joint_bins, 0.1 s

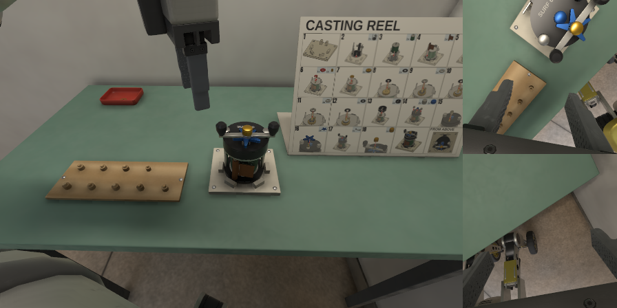R joints 130 64 -103 95 -71 112 -148, 400 -357 1075, 0 0 -100, 0 -100 0, 110. L joints 114 48 -78 113 117 -109 -154, 346 180 1066, 1 0 -100, -71 -70 0, 60. Torso joints 328. Base. Head 22 45. Camera 115 30 1203, 65 26 -71, 37 -93 0

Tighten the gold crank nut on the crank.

128 128 128 128 128 128 128 255 128 131 129 129 129 126 127 138 128 128 128 128 128 128
